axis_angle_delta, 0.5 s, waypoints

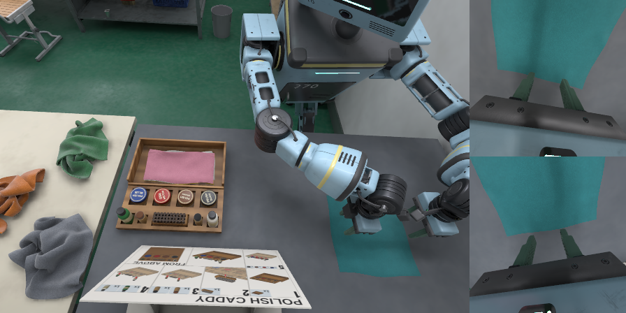R 608 -13 79, 0 -1 -100, 100 -10 0, 49. L 627 185 77, 1 -1 -100, -100 9 -1, 52. Base. Camera 801 -399 770, -54 8 -84, 7 100 4

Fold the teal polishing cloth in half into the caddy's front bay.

right position: 0.4 0.6 -6.5; rotation: 0.08 -0.16 -0.98 1.9
left position: 0.8 0.9 -6.3; rotation: 0.29 0.11 -0.95 1.9
base: 0.0 0.0 0.0
